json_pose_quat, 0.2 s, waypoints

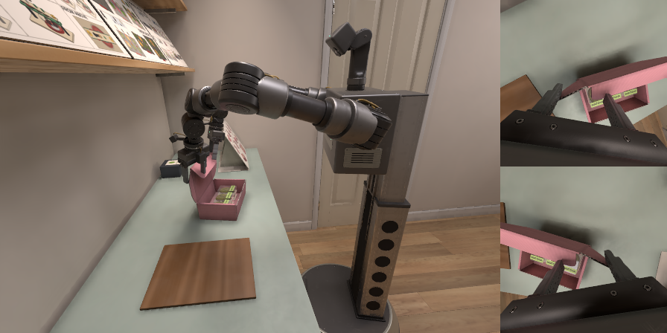R 651 -24 201, 17 20 -97, 51 -85 -9, 76. L 643 208 201, 18 -18 -97, -44 -89 8, 76. Base. Camera 277 968 552, 18 -91 -37, -98 -17 -5
{"right": {"position": [0.651, -0.024, 0.201], "rotation": [0.074, -0.957, -0.259, -0.107], "gripper": 0.076}, "left": {"position": [0.643, 0.208, 0.201], "rotation": [0.068, 0.967, -0.222, 0.109], "gripper": 0.076}, "base": [0.000, 0.000, 0.000]}

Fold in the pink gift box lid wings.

{"right": {"position": [0.645, -0.021, 0.203], "rotation": [0.085, -0.974, -0.184, -0.102], "gripper": 0.071}, "left": {"position": [0.637, 0.205, 0.203], "rotation": [0.080, 0.980, -0.147, 0.107], "gripper": 0.070}}
